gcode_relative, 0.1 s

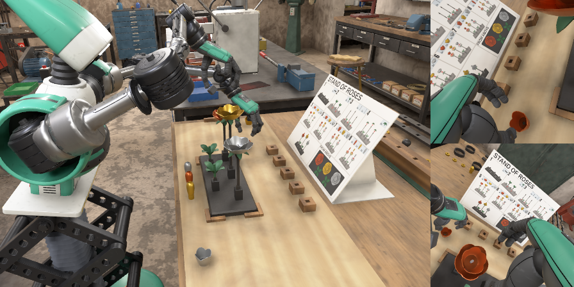R 483 106 310, 0 3 -100, 100 0 0, 63, tips 15 8 124, 24 85 125, 6 86 125, -10 40 63, -22 40 57. L 593 229 88, 1 0 -100, -77 64 0, 41, tips 15 -20 124, 24 -75 125, 6 -76 125, -10 -40 65, -21 -39 59. Base. Camera 360 -895 598, 9 89 -44, 99 -12 -4

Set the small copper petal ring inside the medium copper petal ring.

T1 G91 G1 X-8.2 Y-13.6 Z5.3 A0.1 B-0.1 C3.7 S62.8
T2 G91 G1 X0.0 Y0.0 Z0.0 A0.0 B0.0 C0.0 S45.5
